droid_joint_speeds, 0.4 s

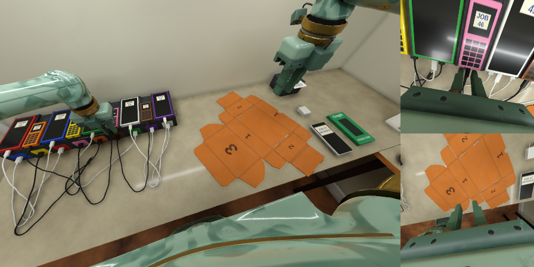R joints 140 70 -110 121 150 -120 91, 408 -327 1032, 0 0 -100, 0 -100 0, 25. L joints 103 40 -106 88 116 -87 73, 566 235 837, 3 0 -100, 0 -100 0, 18. Torso joints 246. Base. Camera 175 -20 1268, 54 -16 -83, -28 -96 0

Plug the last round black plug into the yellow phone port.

[0.00, 0.00, 0.00, 0.00, 0.00, 0.00, 0.00, 0.78, 0.05, 0.02, 0.00, 0.04, 0.05, -0.05, 0.03, 0.79, 0.000, 0.000, 0.000, 0.000]
